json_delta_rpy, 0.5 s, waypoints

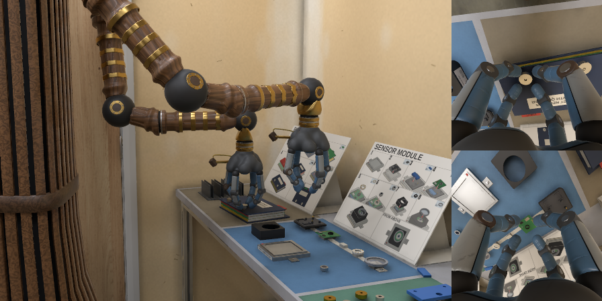R 719 -88 159, -1 1 -100, 92 39 0, 40, tips 0 -30 179, 30 0 179, 0 29 178, -30 0 179. L 545 112 56, 0 0 -100, -83 56 0, 35, tips 0 27 178, 27 0 179, 0 -27 178, -27 0 178. Base. Camera 419 -1686 525, 3 99 -16, 100 -3 0

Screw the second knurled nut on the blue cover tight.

{"right": {"position": {"x": 0.1, "y": -0.4, "z": 0.0}, "thumb": {"thumb_x": 0.0, "thumb_y": 0.1, "thumb_z": 0.0}, "index": {"index_x": 0.5, "index_y": 0.0, "index_z": 0.3}, "middle": {"middle_x": 0.0, "middle_y": 0.4, "middle_z": 0.2}, "ring": {"ring_x": 0.4, "ring_y": 0.0, "ring_z": 0.0}}, "left": {"position": {"x": -1.1, "y": -1.7, "z": -0.2}, "rotation": {"roll": 0.2, "pitch": -0.1, "yaw": 56.7}, "thumb": {"thumb_x": 0.0, "thumb_y": 0.1, "thumb_z": 0.0}, "index": {"index_x": -0.1, "index_y": 0.0, "index_z": 0.0}, "middle": {"middle_x": 0.0, "middle_y": -0.1, "middle_z": 0.0}, "ring": {"ring_x": -0.4, "ring_y": 0.8, "ring_z": -0.5}}, "base": {"forward": -0.1, "left": 0.0, "turn_left": 0.0}}
